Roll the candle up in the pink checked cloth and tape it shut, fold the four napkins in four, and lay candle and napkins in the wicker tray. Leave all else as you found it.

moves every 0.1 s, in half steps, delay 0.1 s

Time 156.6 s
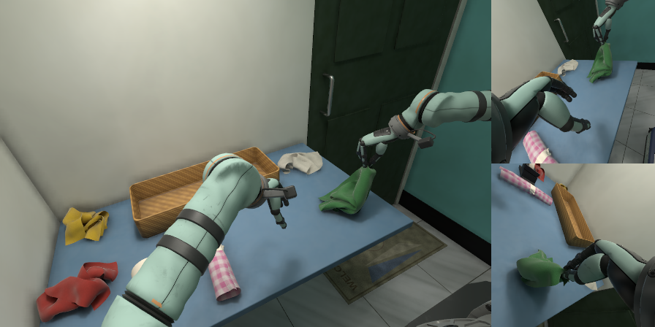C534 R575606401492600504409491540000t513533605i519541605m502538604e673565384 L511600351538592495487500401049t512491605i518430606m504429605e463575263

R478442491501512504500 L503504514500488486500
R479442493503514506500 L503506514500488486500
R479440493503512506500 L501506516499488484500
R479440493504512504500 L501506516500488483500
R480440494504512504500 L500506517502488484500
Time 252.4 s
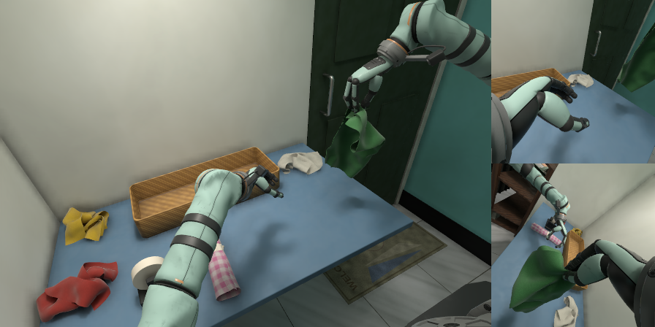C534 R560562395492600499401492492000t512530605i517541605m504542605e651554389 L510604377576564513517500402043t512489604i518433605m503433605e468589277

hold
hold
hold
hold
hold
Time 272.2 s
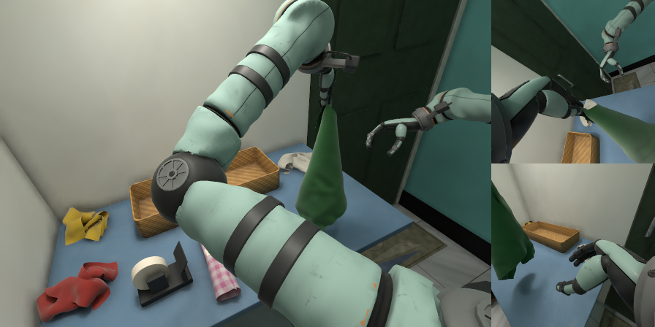C534 R586599407443567452436500577044t513511605i518568606m503568605e690575374 L538552384508598515451517415000t512465605i519460605m505462605e479548310

hold
hold
hold
L499498496
hold
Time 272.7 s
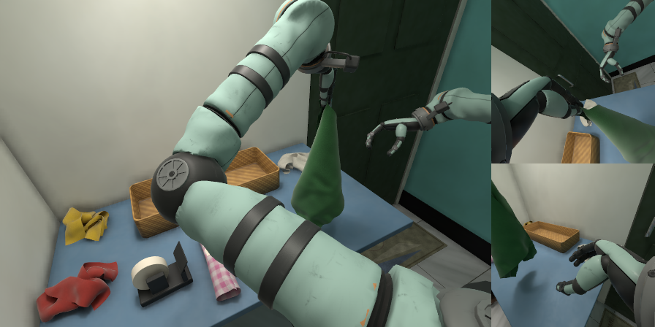C534 R586599407443567452436500577044t513511605i518568606m503568605e690575374 L538552384508598515451517415000t512465605i519460605m505462605e479548310

hold
hold
hold
hold
hold
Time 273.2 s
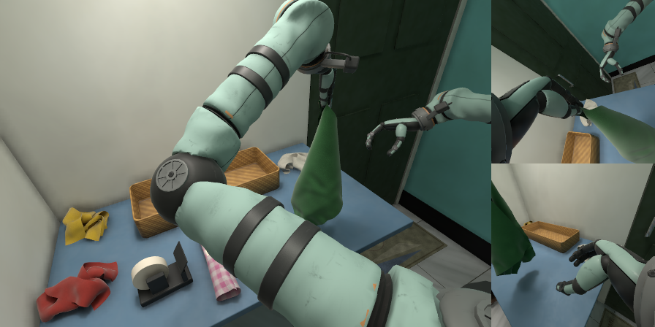C534 R586599407443567452436500577044t513511605i518568606m503568605e690575374 L538552384508598515451517415000t512465605i519460605m505462605e479548310

hold
hold
hold
hold
hold
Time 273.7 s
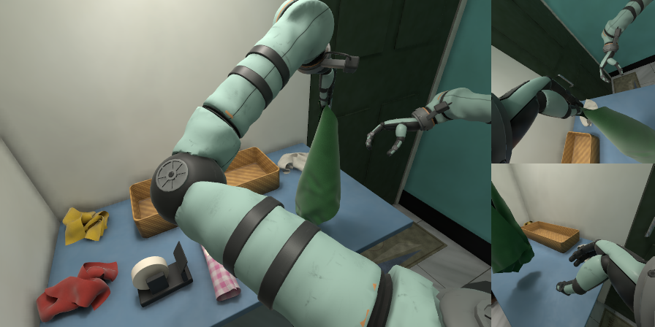C534 R586599407443567452436500577044t513511605i518568606m503568605e690575374 L538552384508598515451517415000t512465605i519460605m505462605e479548310

hold
hold
hold
hold
hold
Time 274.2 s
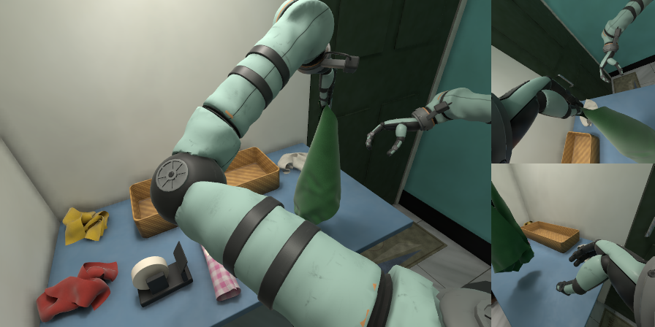C534 R586599407443567452436500577044t513511605i518568606m503568605e690575374 L538552384508598515451517415000t512465605i519460605m505462605e479548310

hold
hold
hold
hold
hold
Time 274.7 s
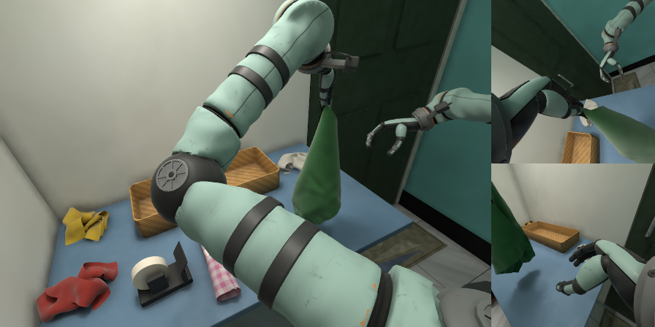C534 R586599407443567452436500577044t513511605i518568606m503568605e690575374 L538552384508598515451517415000t512465605i519460605m505462605e479548310

hold
hold
hold
hold
hold
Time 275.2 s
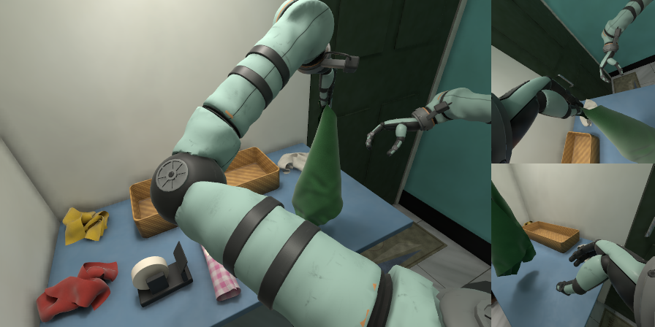C534 R586599407443567452436500577044t513511605i518568606m503568605e690575374 L538552384508598515451517415000t512465605i519460605m505462605e479548310

hold
hold
hold
hold
hold
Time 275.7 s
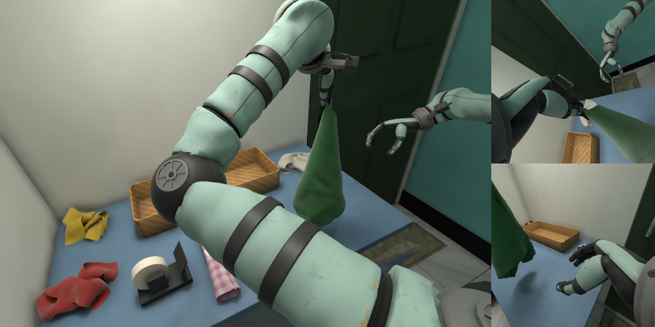C534 R586599407443567452436500577044t513511605i518568606m503568605e690575374 L538552384508598515451517415000t512465605i519460605m505462605e479548310

hold
hold
hold
hold
hold
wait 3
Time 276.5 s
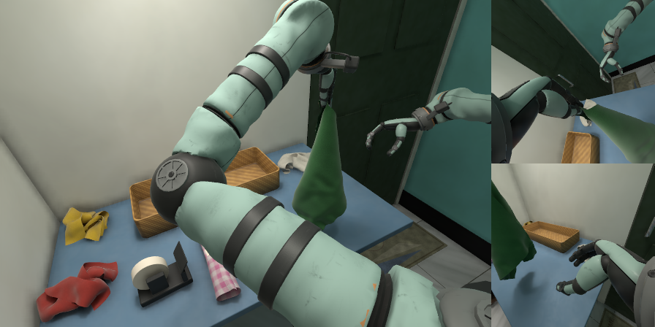C534 R586599407443567452436500577044t513511605i518568606m503568605e690575374 L538552384508598515451517415000t512465605i519460605m505462605e479548310

hold
hold
hold
hold
hold
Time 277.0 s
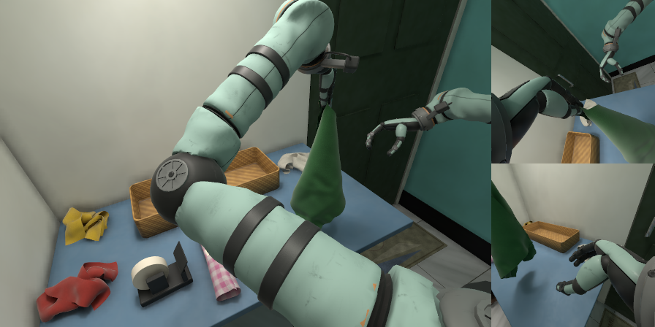C534 R586599407443567452436500577044t513511605i518568606m503568605e690575374 L538552384508598515451517415000t512465605i519460605m505462605e479548310

hold
hold
hold
hold
hold
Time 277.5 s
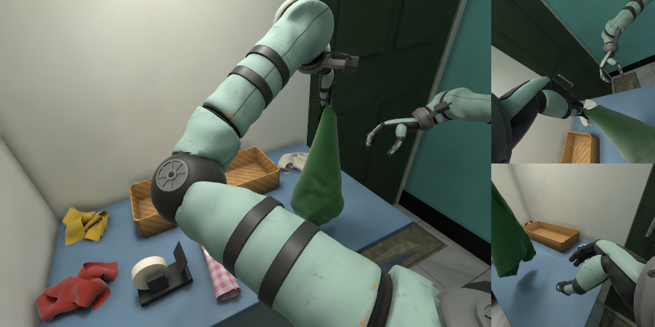C534 R586599407443567452436500577044t513511605i518568606m503568605e690575374 L538552384508598515451517415000t512465605i519460605m505462605e479548310

hold
hold
hold
hold
hold
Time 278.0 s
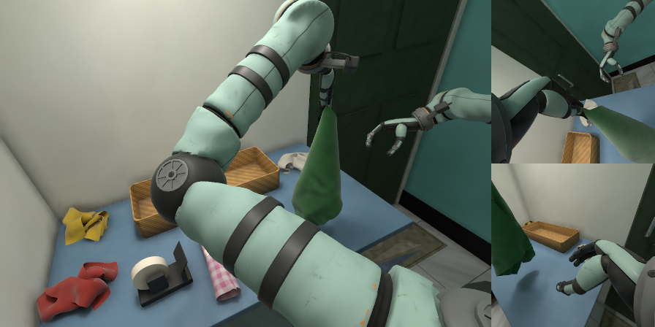C534 R586599407443567452436500577044t513511605i518568606m503568605e690575374 L538552384508598515451517415000t512465605i519460605m505462605e479548310

hold
hold
hold
hold
hold
